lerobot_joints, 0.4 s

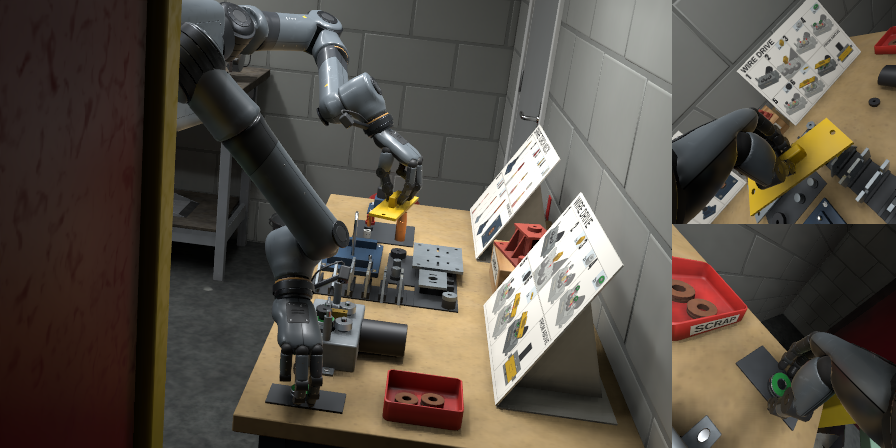R joints 84 58 -124 89 -125 58 -48, 528 -354 869, 2 -3 -100, 49 -87 3, 42, tips 17 17 124, 26 77 125, 6 75 124, -13 40 66. L joints 49 84 -72 136 33 -59 81, 506 192 1045, 0 -1 -100, -100 5 0, 7, tips 17 -34 123, 24 -58 125, 6 -57 124, -14 -43 56. Torso joints 775. Base. Camera 929 -1528 1534, -29 91 -30, 94 33 10
{"right_j1.pos": 84.1, "right_j2.pos": 58.2, "right_j3.pos": -124.4, "right_j4.pos": 88.8, "right_j5.pos": -124.9, "right_j6.pos": 57.6, "right_j7.pos": -47.6, "right_grip.pos": 44, "right_thumb_x.pos": 16.8, "right_thumb_y.pos": 17.1, "right_thumb_z.pos": 123.8, "right_index_x.pos": 26.3, "right_index_y.pos": 76.7, "right_index_z.pos": 124.8, "right_middle_x.pos": 5.6, "right_middle_y.pos": 75.1, "right_middle_z.pos": 124.3, "right_ring_x.pos": -13.1, "right_ring_y.pos": 40.0, "right_ring_z.pos": 66.5, "left_j1.pos": 49.4, "left_j2.pos": 83.7, "left_j3.pos": -72.2, "left_j4.pos": 136.1, "left_j5.pos": 32.9, "left_j6.pos": -59.3, "left_j7.pos": 80.6, "left_grip.pos": 7, "left_thumb_x.pos": 17.3, "left_thumb_y.pos": -33.6, "left_thumb_z.pos": 123.0, "left_index_x.pos": 24.4, "left_index_y.pos": -57.5, "left_index_z.pos": 124.9, "left_middle_x.pos": 5.6, "left_middle_y.pos": -57.0, "left_middle_z.pos": 124.5, "left_ring_x.pos": -13.6, "left_ring_y.pos": -43.3, "left_ring_z.pos": 55.8, "t1.pos": 774.6, "forward.pos": 0.0, "left.pos": 0.0, "turn_left.pos": 0.0}

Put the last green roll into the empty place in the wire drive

{"right_j1.pos": 83.8, "right_j2.pos": 58.1, "right_j3.pos": -124.4, "right_j4.pos": 88.4, "right_j5.pos": -124.6, "right_j6.pos": 57.1, "right_j7.pos": -48.1, "right_grip.pos": 34, "right_thumb_x.pos": 16.7, "right_thumb_y.pos": 19.2, "right_thumb_z.pos": 123.8, "right_index_x.pos": 25.2, "right_index_y.pos": 70.3, "right_index_z.pos": 124.8, "right_middle_x.pos": 5.6, "right_middle_y.pos": 67.2, "right_middle_z.pos": 124.8, "right_ring_x.pos": -13.3, "right_ring_y.pos": 40.0, "right_ring_z.pos": 65.8, "left_j1.pos": 49.6, "left_j2.pos": 83.5, "left_j3.pos": -72.2, "left_j4.pos": 135.9, "left_j5.pos": 33.1, "left_j6.pos": -59.5, "left_j7.pos": 80.5, "left_grip.pos": 0, "left_thumb_x.pos": 23.6, "left_thumb_y.pos": -72.6, "left_thumb_z.pos": 101.9, "left_index_x.pos": 22.4, "left_index_y.pos": -34.1, "left_index_z.pos": 113.7, "left_middle_x.pos": 5.6, "left_middle_y.pos": -38.8, "left_middle_z.pos": 114.3, "left_ring_x.pos": -13.4, "left_ring_y.pos": -43.4, "left_ring_z.pos": 55.8, "t1.pos": 774.4, "forward.pos": 0.0, "left.pos": 0.0, "turn_left.pos": 0.0}
